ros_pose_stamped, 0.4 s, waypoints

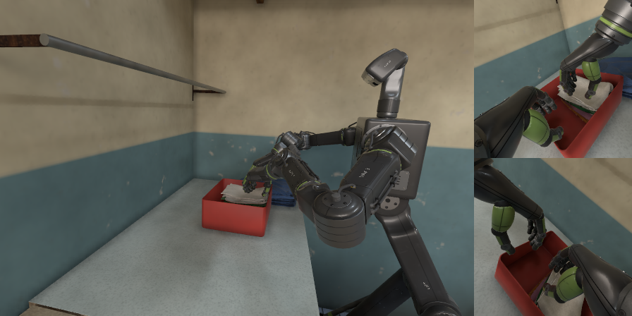R 451 42 179, 5 12 -99, 88 47 11, 30, tips 15 24 125, 21 69 125, 4 69 125, -12 70 122, -28 72 109. L 433 131 180, 13 -37 -92, -94 24 -24, 36, tips 15 -21 124, 21 -72 126, 4 -72 125, -13 -73 122, -28 -74 110. Base. Camera 202 966 487, 35 -91 -21, -93 -37 4
right_pose: {position: {x: 0.4509, y: 0.0418, z: 0.1792}, orientation: {x: -0.512, y: -0.856, z: -0.067, w: 0.009}}
right_gripper: {position: 0.0303}
right_thumb: {thumb_x: 0.0149, thumb_y: 0.0240, thumb_z: 0.1245}
right_index: {index_x: 0.0208, index_y: 0.0694, index_z: 0.1252}
right_middle: {middle_x: 0.0040, middle_y: 0.0693, middle_z: 0.1253}
right_ring: {ring_x: -0.0122, ring_y: 0.0700, ring_z: 0.1219}
right_little: {little_x: -0.0276, little_y: 0.0719, little_z: 0.1094}
left_pose: {position: {x: 0.4327, y: 0.1310, z: 0.1801}, orientation: {x: 0.585, y: -0.786, z: 0.192, w: 0.057}}
left_gripper: {position: 0.0360}
left_thumb: {thumb_x: 0.0146, thumb_y: -0.0214, thumb_z: 0.1243}
left_index: {index_x: 0.0207, index_y: -0.0722, index_z: 0.1256}
left_middle: {middle_x: 0.0041, middle_y: -0.0724, middle_z: 0.1252}
left_ring: {ring_x: -0.0126, ring_y: -0.0729, ring_z: 0.1215}
left_little: {little_x: -0.0277, little_y: -0.0743, little_z: 0.1096}
base: {forward: 0.0000, left: 0.0000, turn_left: 0.000}

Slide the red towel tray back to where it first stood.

right_pose: {position: {x: 0.4508, y: 0.0417, z: 0.1795}, orientation: {x: -0.513, y: -0.856, z: -0.068, w: 0.010}}
right_gripper: {position: 0.0305}
right_thumb: {thumb_x: 0.0153, thumb_y: 0.0244, thumb_z: 0.1241}
right_index: {index_x: 0.0212, index_y: 0.0691, index_z: 0.1250}
right_ring: {ring_x: -0.0122, ring_y: 0.0694, ring_z: 0.1218}
right_little: {little_x: -0.0276, little_y: 0.0721, little_z: 0.1094}
left_pose: {position: {x: 0.4322, y: 0.1308, z: 0.1792}, orientation: {x: 0.585, y: -0.786, z: 0.192, w: 0.057}}
left_gripper: {position: 0.0364}
left_thumb: {thumb_x: 0.0147, thumb_y: -0.0208, thumb_z: 0.1243}
left_middle: {middle_x: 0.0041, middle_y: -0.0725, middle_z: 0.1251}
left_ring: {ring_x: -0.0126, ring_y: -0.0730, ring_z: 0.1215}
left_little: {little_x: -0.0276, little_y: -0.0745, little_z: 0.1096}
base: {forward: -0.0365, left: -0.0174, turn_left: -0.028}
